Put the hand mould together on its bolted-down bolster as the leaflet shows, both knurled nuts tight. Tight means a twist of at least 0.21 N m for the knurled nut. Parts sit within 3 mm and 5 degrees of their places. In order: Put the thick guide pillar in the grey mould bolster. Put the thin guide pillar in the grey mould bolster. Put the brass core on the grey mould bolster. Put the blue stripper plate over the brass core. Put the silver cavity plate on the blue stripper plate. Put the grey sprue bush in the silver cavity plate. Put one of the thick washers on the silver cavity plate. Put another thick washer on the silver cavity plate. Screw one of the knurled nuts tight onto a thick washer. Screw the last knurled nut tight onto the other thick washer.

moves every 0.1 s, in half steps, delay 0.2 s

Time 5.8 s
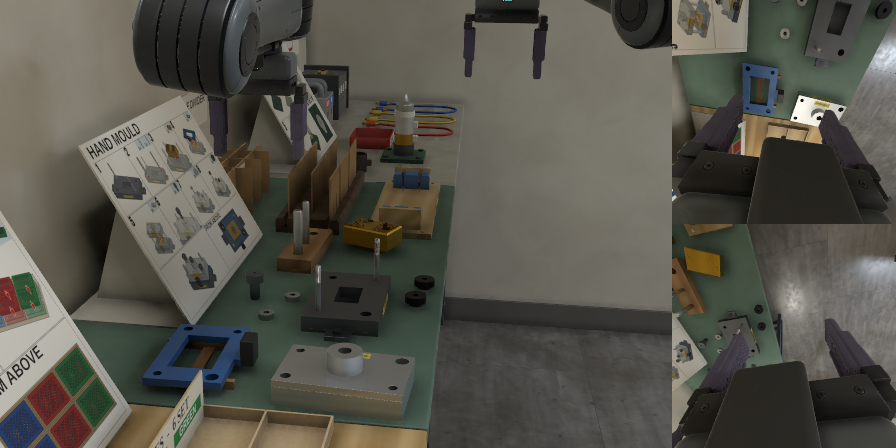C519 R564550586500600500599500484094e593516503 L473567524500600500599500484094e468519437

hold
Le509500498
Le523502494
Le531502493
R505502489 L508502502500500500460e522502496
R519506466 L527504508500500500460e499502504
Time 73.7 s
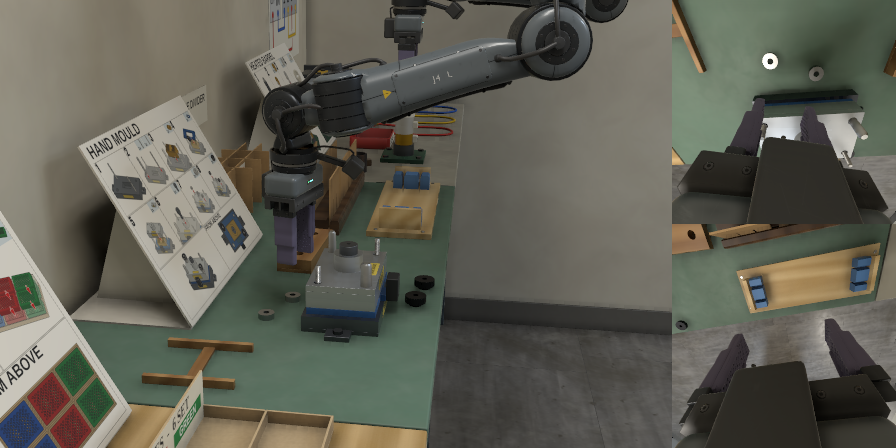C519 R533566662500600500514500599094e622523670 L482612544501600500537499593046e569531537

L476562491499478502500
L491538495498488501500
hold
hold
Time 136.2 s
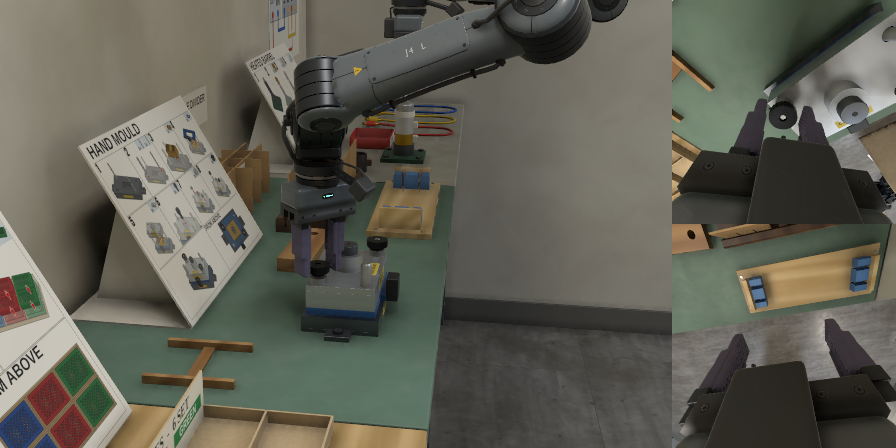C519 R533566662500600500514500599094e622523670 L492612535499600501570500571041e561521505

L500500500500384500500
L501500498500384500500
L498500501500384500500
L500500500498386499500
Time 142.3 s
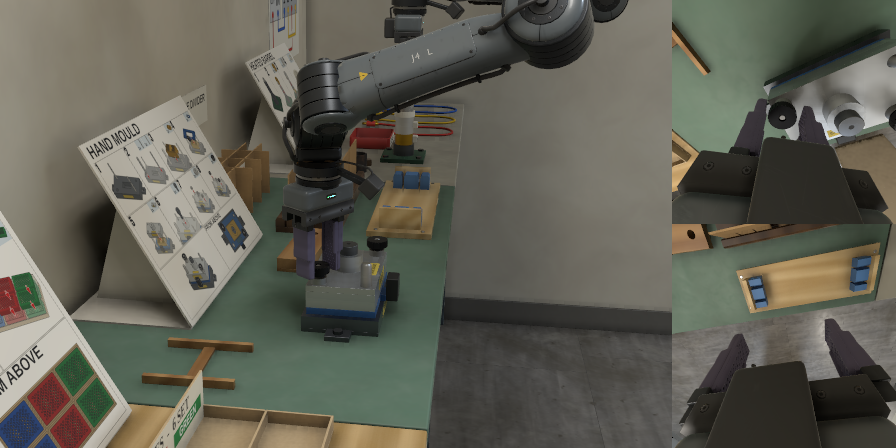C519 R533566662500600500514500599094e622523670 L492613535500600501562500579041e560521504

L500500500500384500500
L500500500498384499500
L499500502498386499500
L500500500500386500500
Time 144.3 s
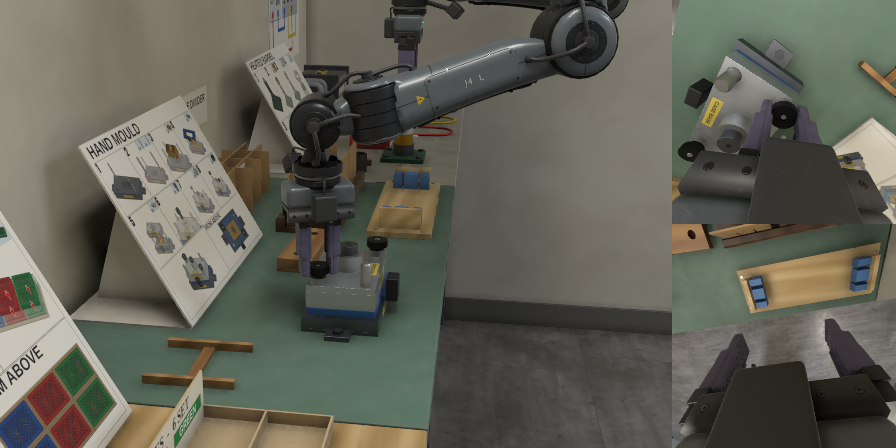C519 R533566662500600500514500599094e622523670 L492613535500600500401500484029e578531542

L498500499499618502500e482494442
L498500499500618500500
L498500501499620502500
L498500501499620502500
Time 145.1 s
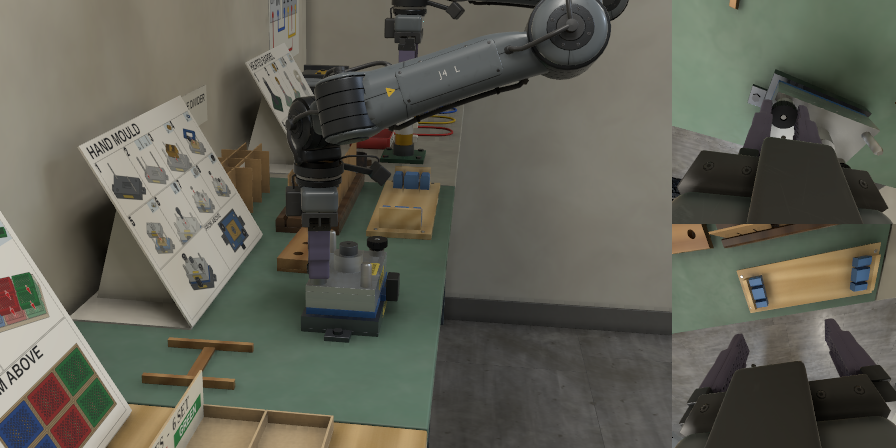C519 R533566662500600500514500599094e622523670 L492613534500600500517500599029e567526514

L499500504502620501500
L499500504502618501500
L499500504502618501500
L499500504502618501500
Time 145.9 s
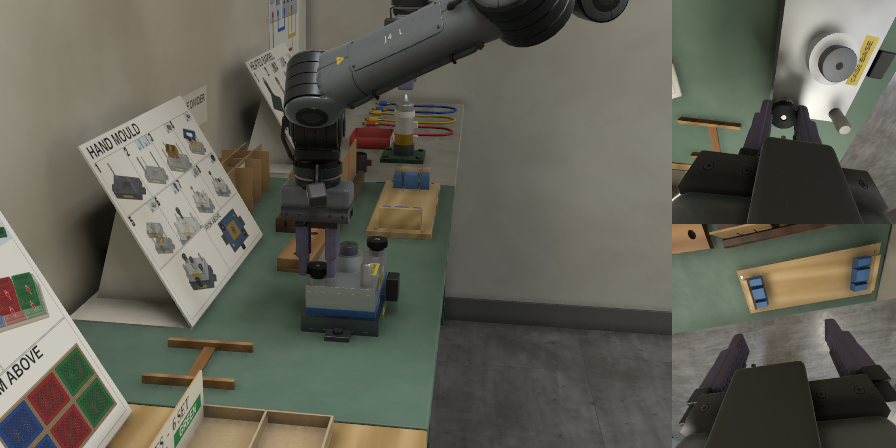C519 R533566662500600500514500599094e622523670 L492613534500600500596500471029e550513495

L501500502500616500500
L501500502500616500500
L501500502502616501512
L501500502502616501500
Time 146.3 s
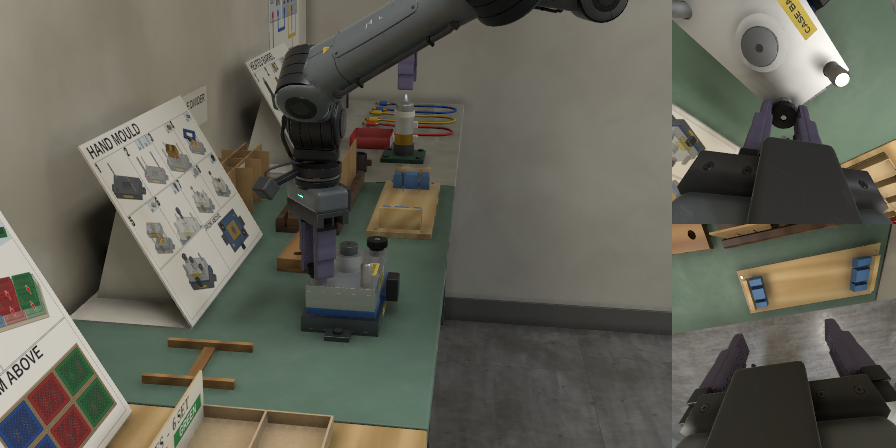C519 R533566662500600500514500599094e622523670 L492613535500600500537500407029e542507491

L502500501500608500500
L502500501500568500500
L502500501500516500500
L500500500500454500500
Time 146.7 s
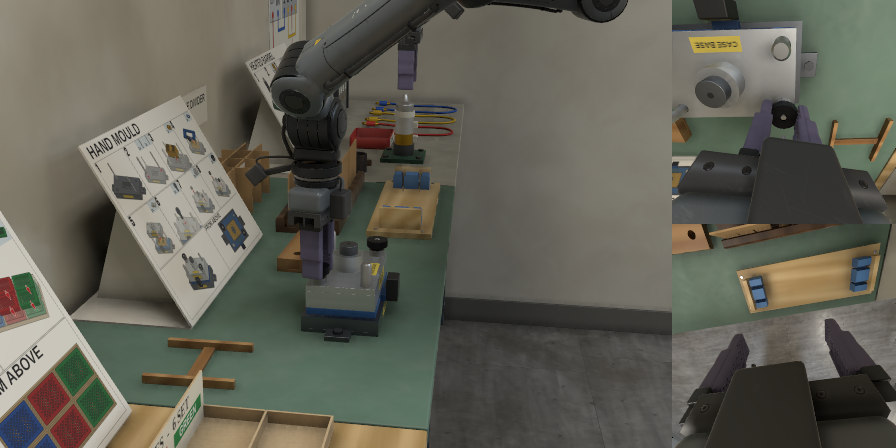C519 R533566662500600500514500599094e622523670 L492613535500600500455500411037e535502489

L500500500500406500500e527522506
L500500500500386500500
L500500500500382500500
L498500499500382500500
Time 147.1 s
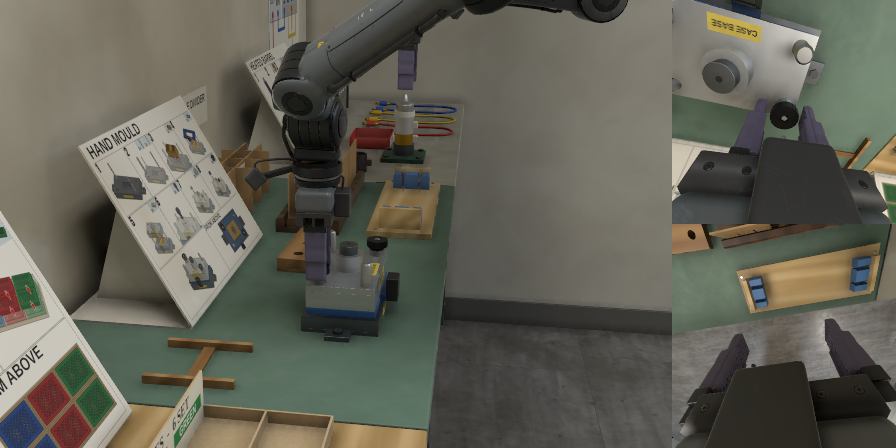C519 R533566662500600500514500599094e622523670 L492613535501600500500500400041e538504490

L500500500500384500500
L500500500498384499500
L500500500498384499500
L499500502500384500500e540530527
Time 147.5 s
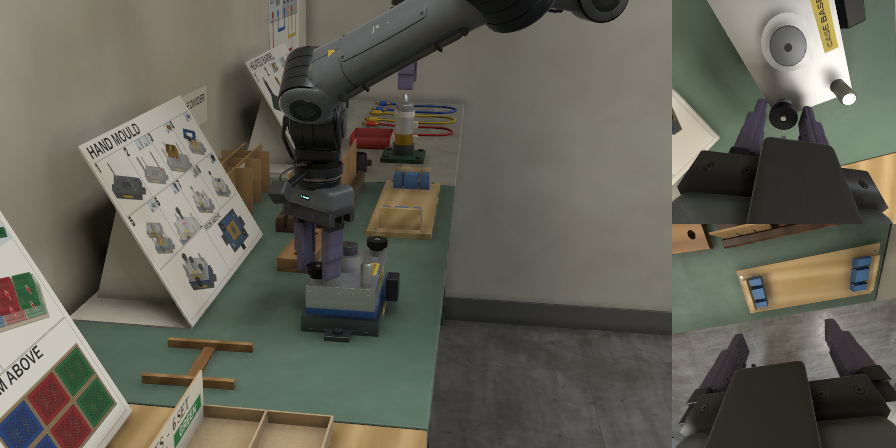C519 R533566662500600500514500599094e622523670 L492613535500600500585500447041e546510493

L500500500500384500500
L500502500500384500500
L498500499500384500500
L500500500500384500500
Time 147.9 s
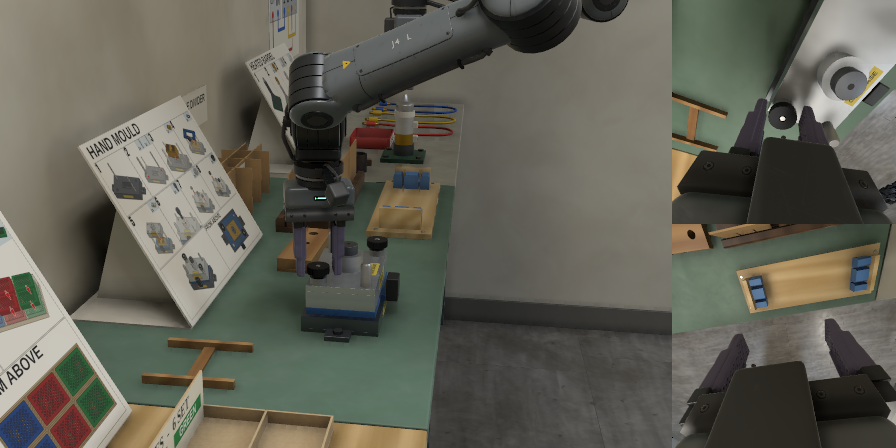C519 R533566662500600500514500599094e622523670 L492613535500600501594500534041e555517499

L500500500500384500500
L500500500500384500500e542534561
L500500500500384500500
L499502502498384499500
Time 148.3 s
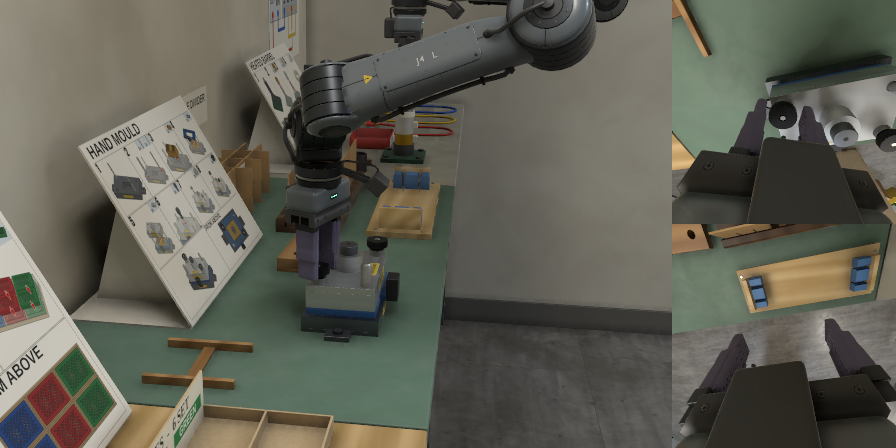C519 R533566662500600500514500599094e622523670 L492613535499600501532500595041e564524510

L500500500498386499500
L498500499500386500500
L500500500500384500500
L498500501498384499500
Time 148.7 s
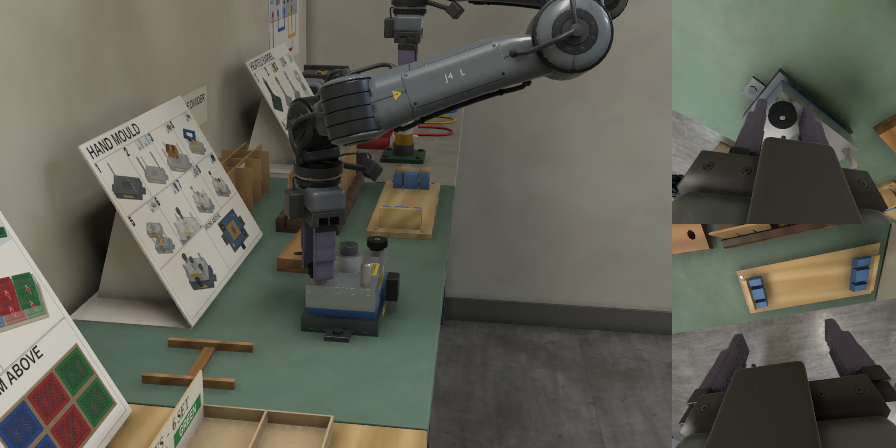C519 R533566662500600500514500599094e622523670 L492613535500600500456500590041e571528522

L498500499498386499500
L498498499498386501500
L498498499498386501460
L498500501498384501500e505500531
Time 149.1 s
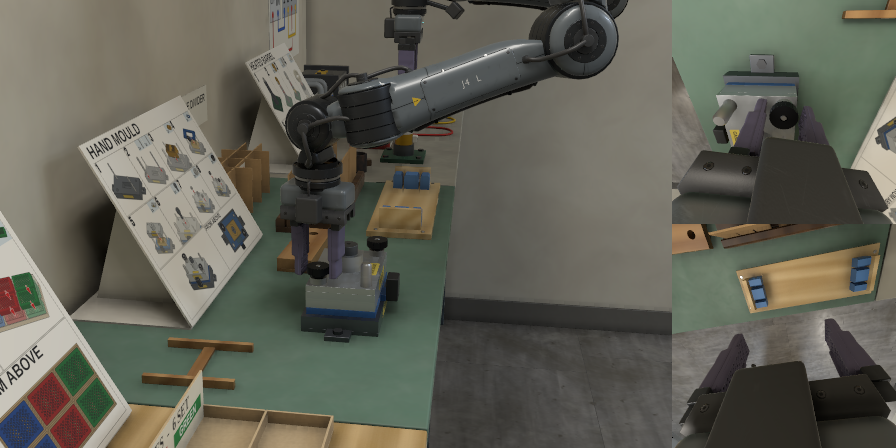C519 R533566662500600500514500599094e622523670 L492613534501600500402501522041e576531536

L496498501498392501500
L496498499499436502500
L499498502499480502500
hold
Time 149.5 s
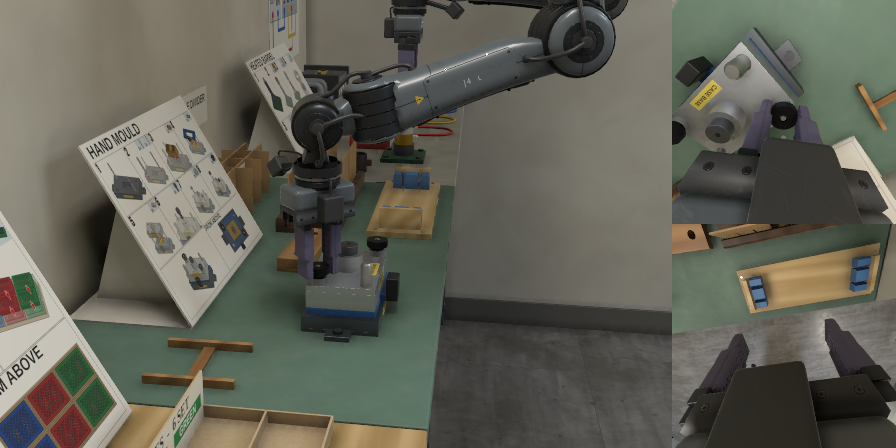C519 R533566662500600500514500599094e622523670 L492613535501600500418501443030e578531544

hold
L499500502500548500500
L499500502500594500500
L499500502500608500500
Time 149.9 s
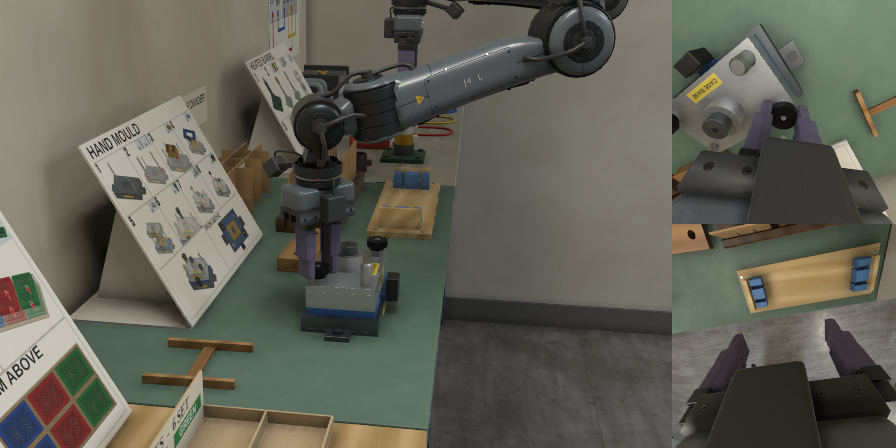C519 R533566662500600500514500599094e622523670 L492613535500600500412500452029e578531544

L499500502500610500500e493498454
L499500502500610500500
L499500502500608500500
L499500502500608500500
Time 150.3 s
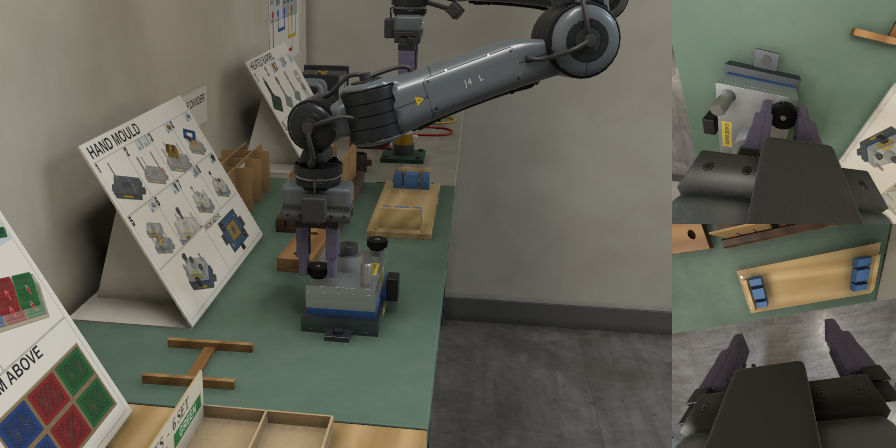C519 R533566662500600500514500599094e622523670 L492613535500600500406500533029e577530535

L499500502500608500500e476492441
L499500502500606500500
L499500502500606500500
L499500502500608500500
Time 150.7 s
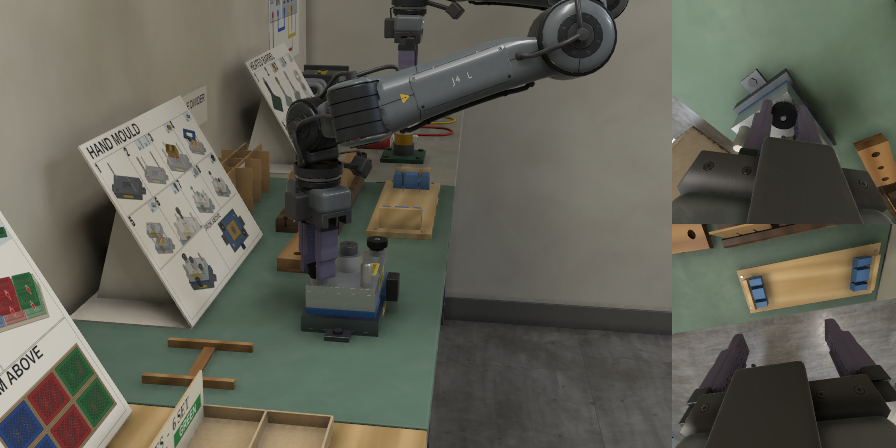C519 R533566662500600500514500599094e622523670 L492613535500600500452500588029e573529526

L499500502500608500500
L499500502500606500500
L499500502502606501500
L499500502502608501500
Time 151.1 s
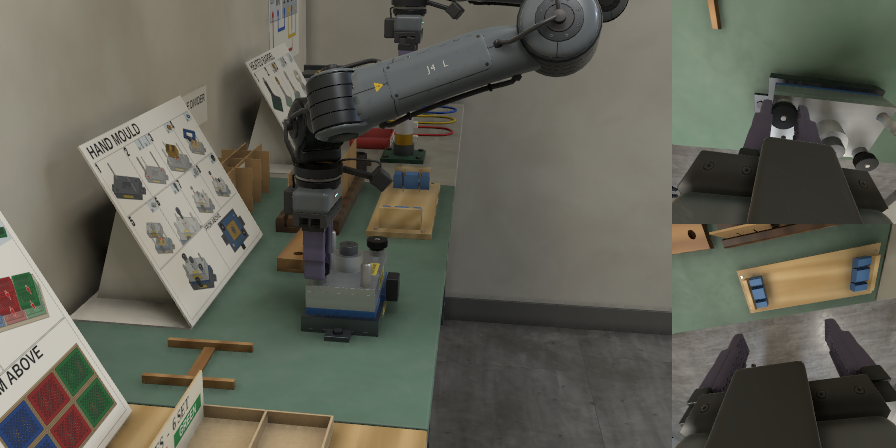C519 R533566662500600500514500599094e622523670 L492613535500600500542500591029e563523509

L499500502500608500500
L499500502500606500500
L501500502502606501500
L501500502502608501500
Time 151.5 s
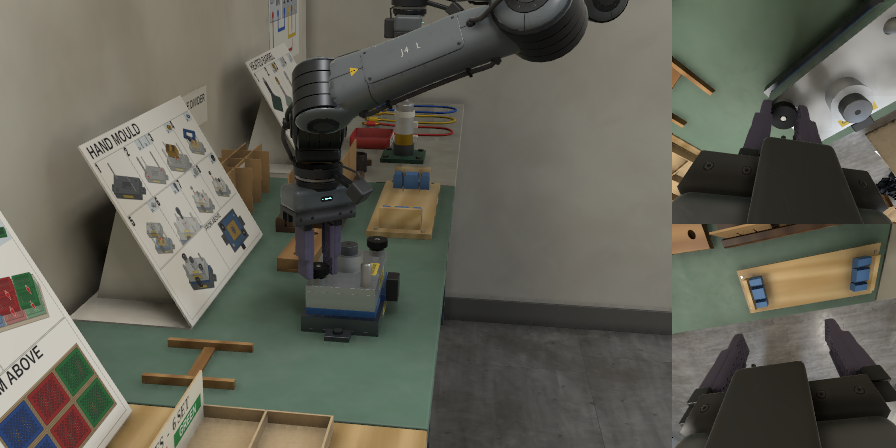C519 R533566662500600500514500599094e622523670 L492613535500600500595500530029e554517499

L501500502500608500500
L501500502500608500500
L501500502500608500500
L501500502500608500500
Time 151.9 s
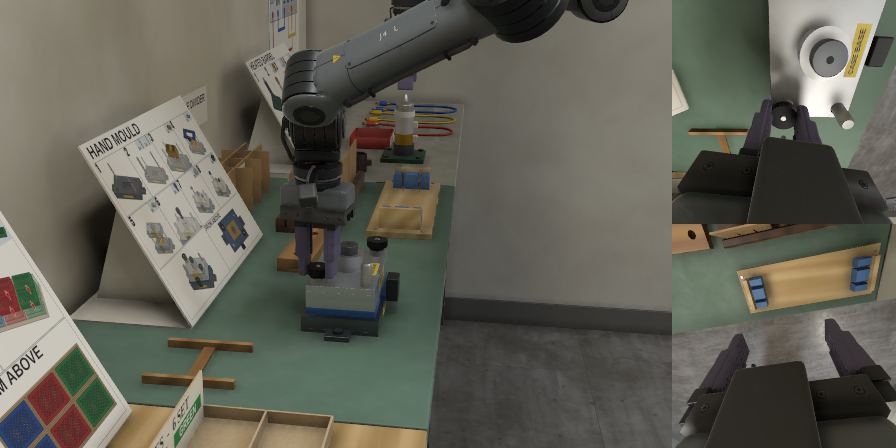C519 R533566662500600500514500599094e622523670 L492613535500600500587500450029e546510493

L501500502502608501500
L501500502502608501500
L502500501502608501500
L502500501500608500500
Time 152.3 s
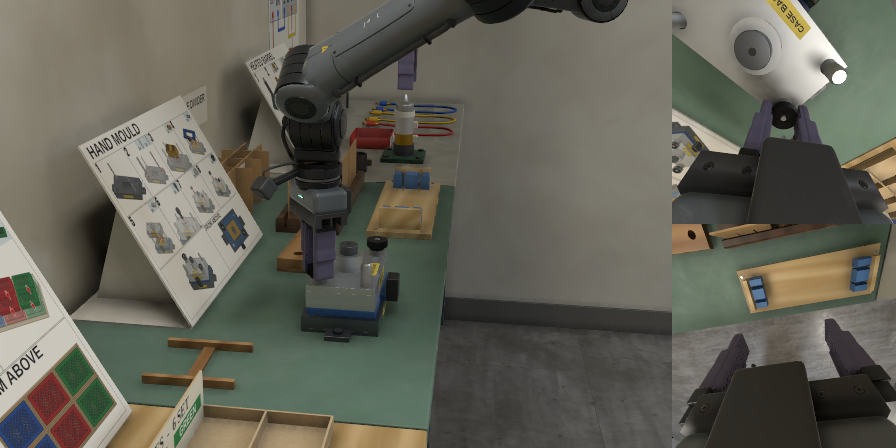C519 R533566662500600500514500599094e622523670 L492613535500600500531500405029e541506491

L502500501500600500500
L502500501500562500500
hold
hold
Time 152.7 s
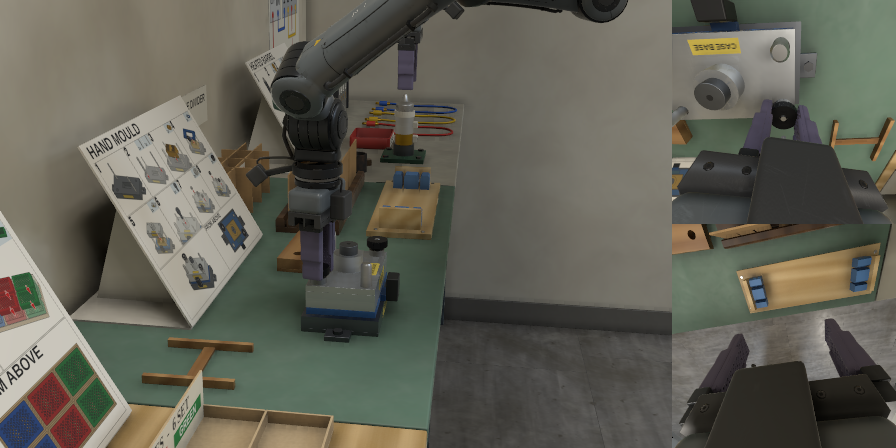C519 R533566662500600500514500599094e622523670 L492613535500600499455500411029e534501489

hold
L502500501500500500512
hold
hold
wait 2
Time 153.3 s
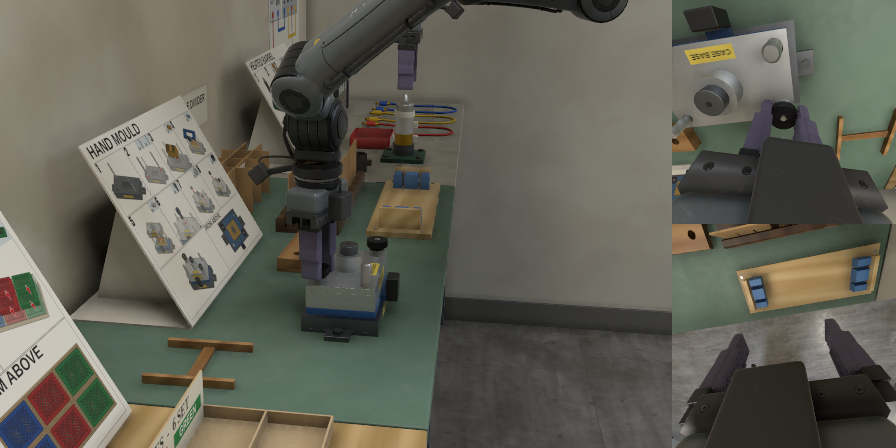C519 R533566662500600500514500599094e622523670 L492613535500600499453500412034e534501489

hold
L498500499500476500500
L498500499500434500500
L499500502500408500500e527520506
L501500502500400500500
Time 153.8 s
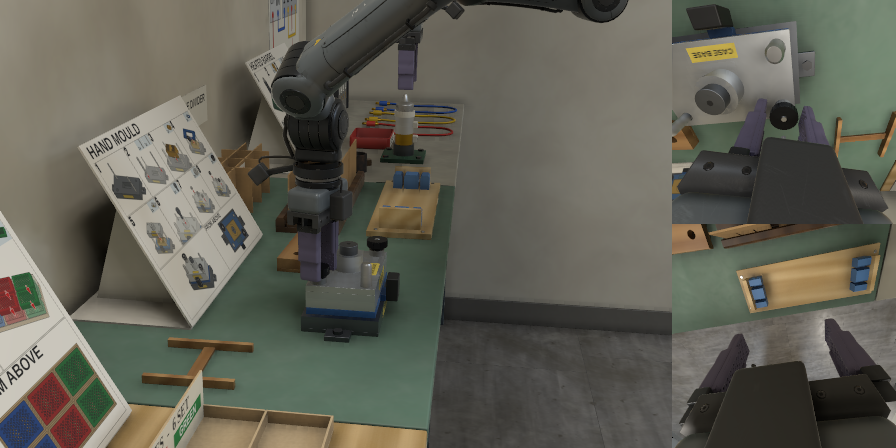C519 R533566662500600500514500599094e622523670 L492613535500600499467500406041e536502489

L500500500500398500500
L498500499500398500500
L500500500500400500500
L500500500500400500500
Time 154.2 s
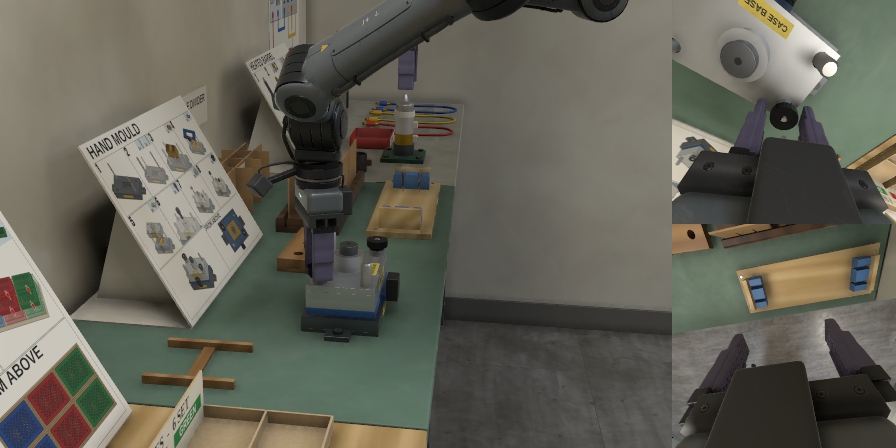C519 R533566662500600500514500599094e622523670 L492613535500600500533500406041e541506491

L500500500500398500500
L500500500500398500500
L500502500500400500500e535528523
L500502500500400500500
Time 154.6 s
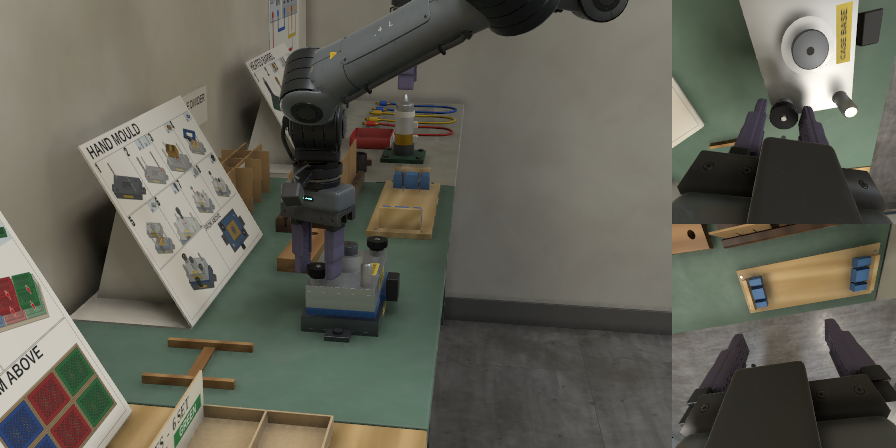C519 R533566662500600500514500599094e622523670 L492613535500600501590500456041e547510493

L502500501501398498460
L500500500498398499500
L500500500498424499500
L500500500500464500500
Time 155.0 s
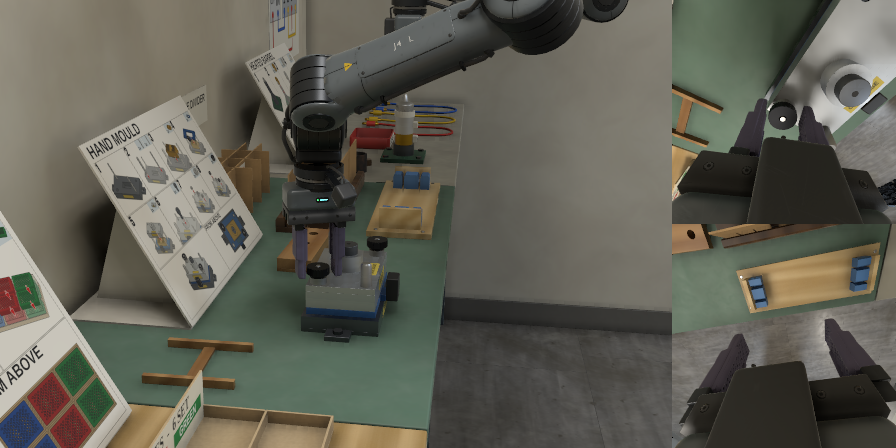C519 R533566662500600500514500599094e622523670 L492613535500600501591500541041e556518500

hold
hold
hold
hold
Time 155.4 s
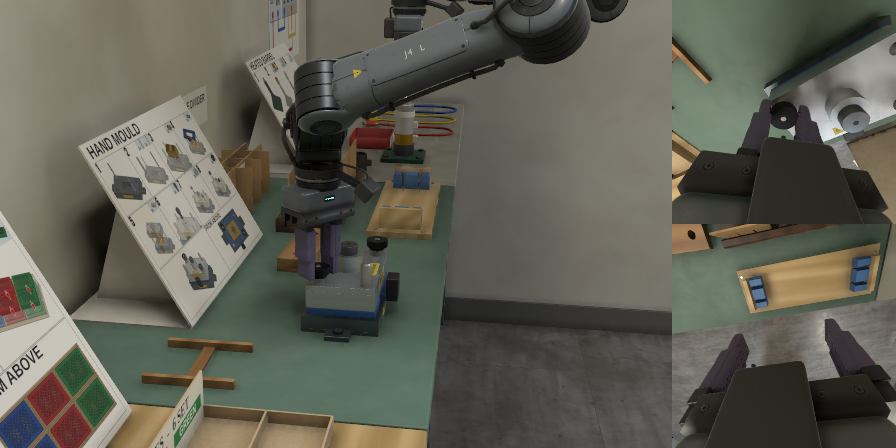C519 R533566662500600500514500599094e622523670 L492613535499600500578500563031e558519502

hold
L501500502500544500500
L501500502500588500500
L501500502500602500500
L502500501500600500500
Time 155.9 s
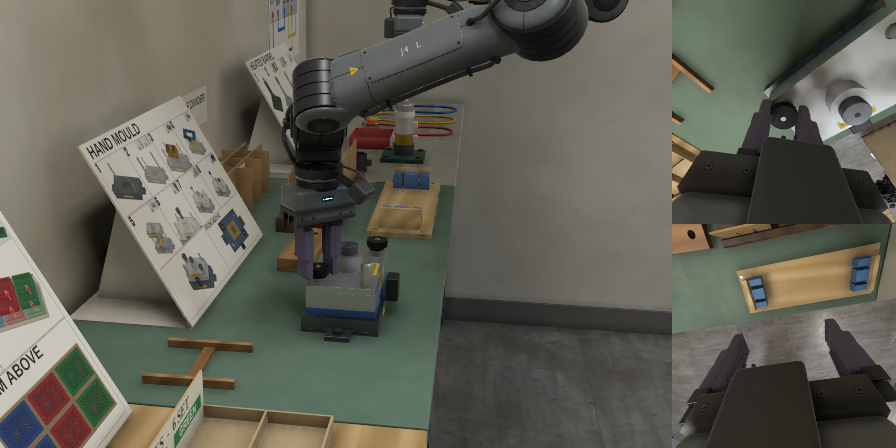C519 R533566662500600500514500599094e622523670 L492613535500600500594500534031e554516498

L502500501500600500500
L502500501500602500500
L500500500500602500500
L500500500500596500500
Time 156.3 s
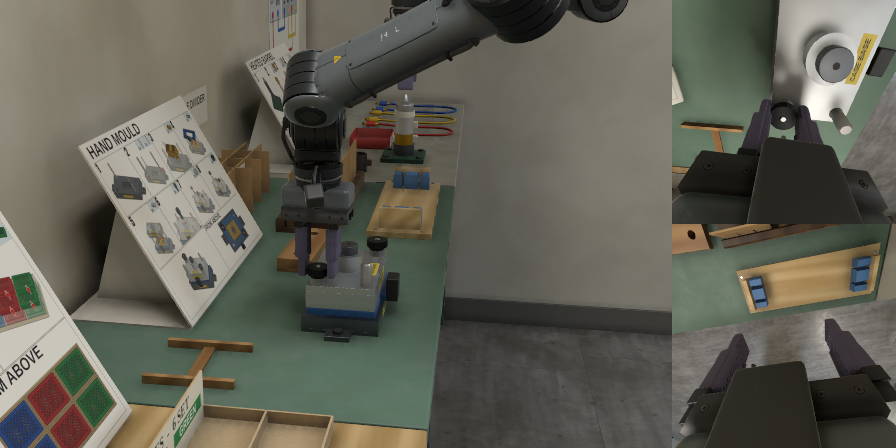C519 R533566662500600500514500599094e622523670 L492613535500600500595500468031e548512494

L500500500501572498500
L500500500500492500500
hold
hold
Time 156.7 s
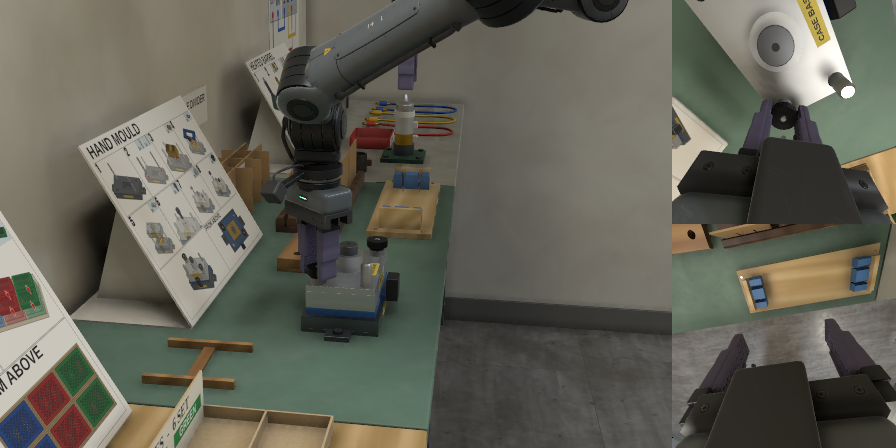C519 R533566662500600500514500599094e622523670 L492613535500600500563500423030e542507491

hold
hold
L501500502500504500500
L501500502500512500500
hold
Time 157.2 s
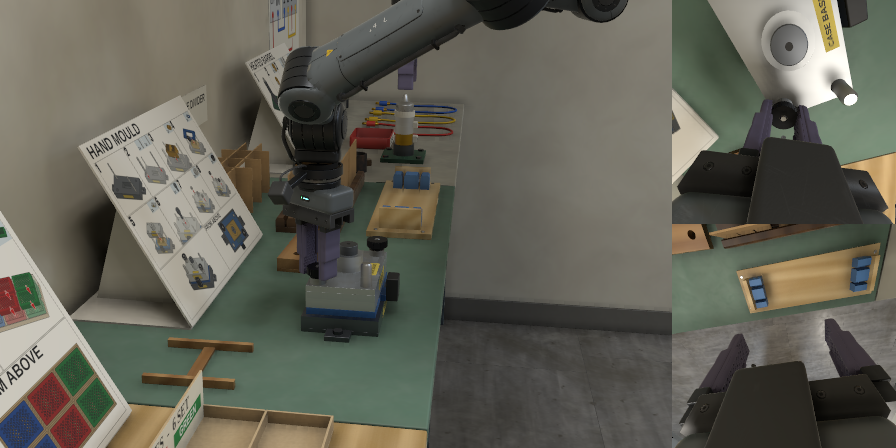C519 R533566662500600500514500599094e622523670 L492613535500600500571500430029e543508492

hold
L502500501500506500517
hold
hold
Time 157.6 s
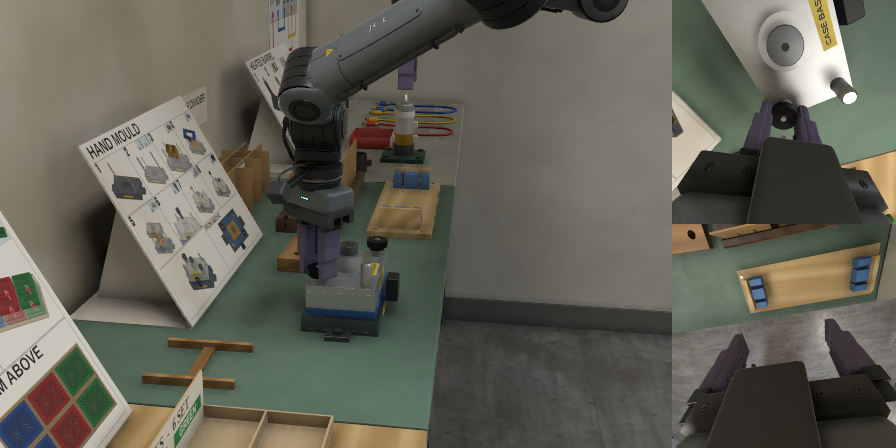C519 R533566662500600500514500599094e622523670 L492613535500600500569500428029e543508492

hold
hold
L498500499
hold
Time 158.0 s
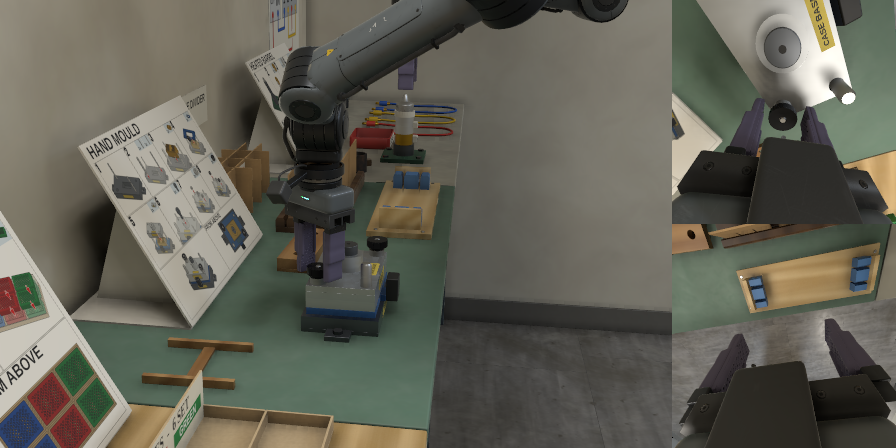C519 R533566662500600500514500599094e622523670 L493613535500600500568500426046e543508491

hold
hold
L500478500
L500454500
L499434498
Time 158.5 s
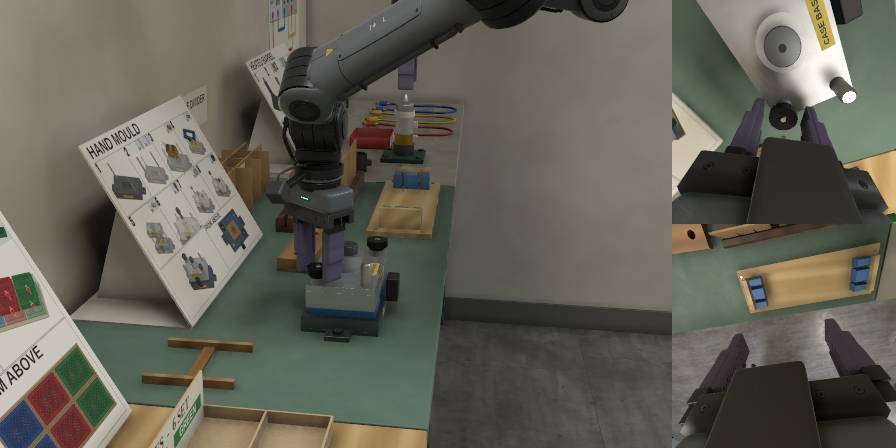C519 R533566662500600500514500599094e622523670 L492612535500600500567500426046e543507491

L499422498
L500416500
L500418500
L500430500e485472481
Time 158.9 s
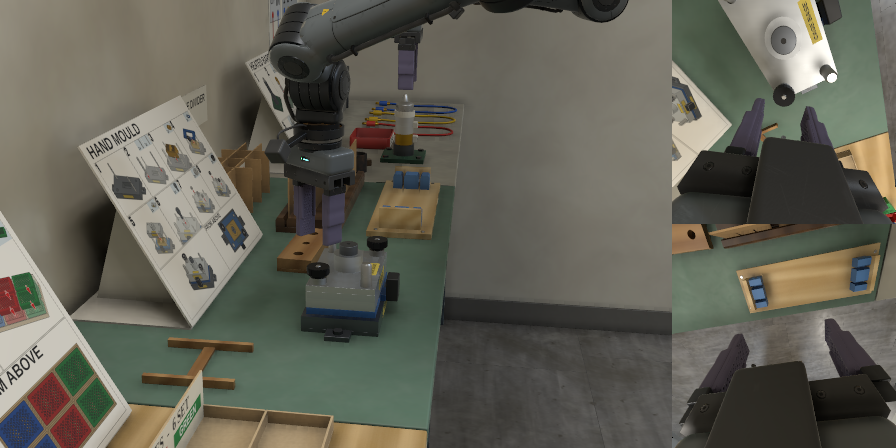C519 R533566662500600500514500599094e622523670 L492597535499600500567500426046e543503487

L498448499e480470484
L500472500e486480492
hold
hold
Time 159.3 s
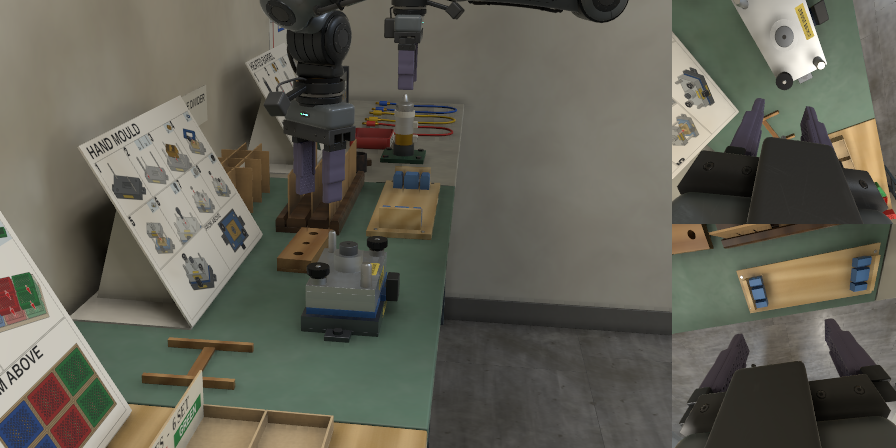C519 R533566662500600500514500599094e622523670 L492583535499600500567500426046e540496482

hold
hold
hold
hold
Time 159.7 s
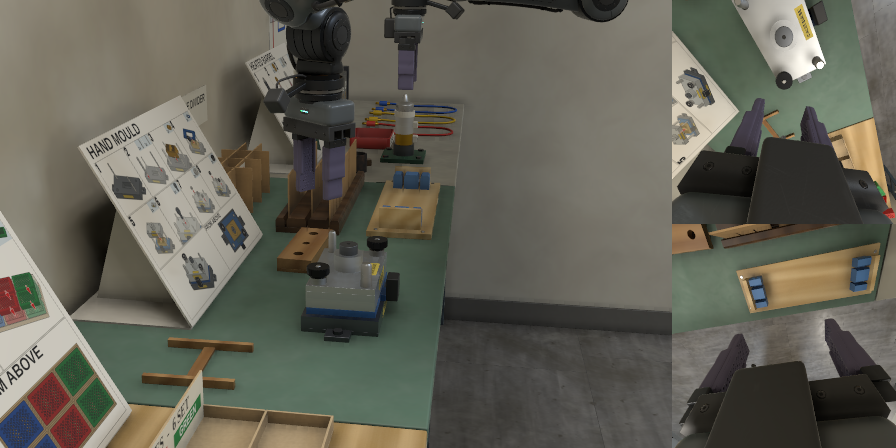C519 R533566662500600500514500599094e622523670 L492583535500600500567500426046e539496482

hold
hold
hold
hold
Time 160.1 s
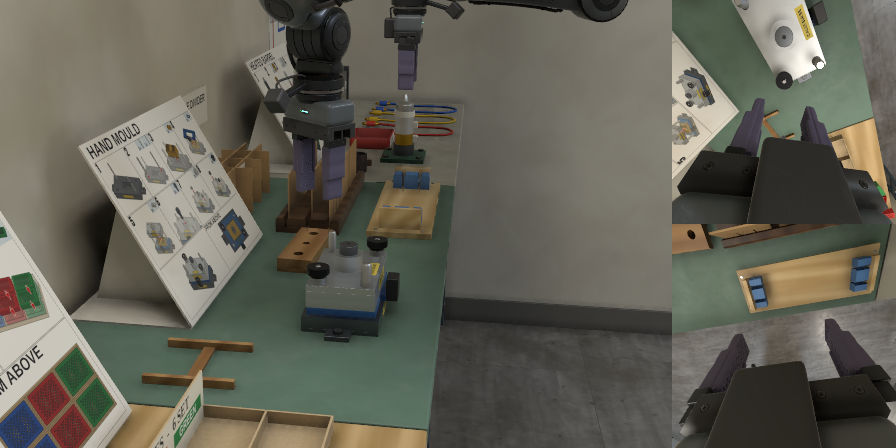C519 R533566662500600500514500599094e622523670 L492583535500600500567500426046e539496482

done
